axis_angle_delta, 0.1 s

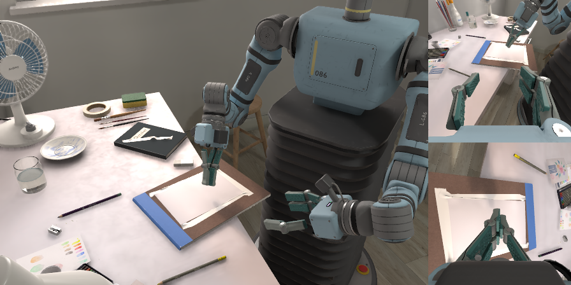R 381 -213 816, 51 22 -83, 84 -34 43, 0. L 453 37 886, -9 -88 -47, -99 10 0, 80. Camera 1026 258 1459, -69 -48 -55, -57 82 -1

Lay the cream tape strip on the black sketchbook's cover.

right position: -5.4 2.6 -0.1; rotation: 0.73 0.60 0.31 12.7; gripper: 0.0
left position: 0.0 0.0 0.0; rotation: 0.61 -0.48 0.63 0.1
